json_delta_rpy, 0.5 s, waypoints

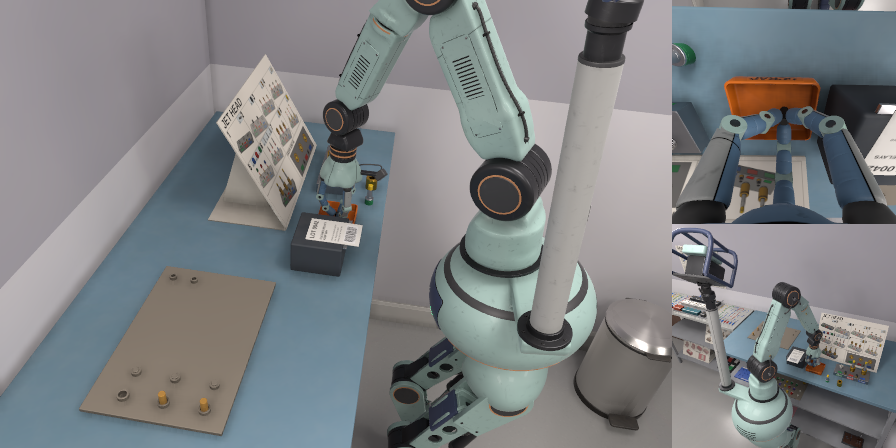R 305 -159 45, 1 0 -100, 50 87 0, 8, tips 0 -11 146, 10 6 146, -11 6 146. Base. Camera 209 908 807, 7 -80 -60, -99 -13 6

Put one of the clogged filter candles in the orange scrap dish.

{"arm": {"position": {"x": 0.0, "y": 0.0, "z": -10.0}, "rotation": {"roll": -0.4, "pitch": 0.1, "yaw": 0.2}, "grip": 0.00, "thumb": {"thumb_x": 0.0, "thumb_y": 0.0, "thumb_z": -0.5}, "index": {"index_x": -0.5, "index_y": 0.0, "index_z": -0.5}, "middle": {"middle_x": 0.5, "middle_y": -0.5, "middle_z": -0.6}}, "base": {"forward": -0.7, "left": 0.0, "turn_left": 0.0}}
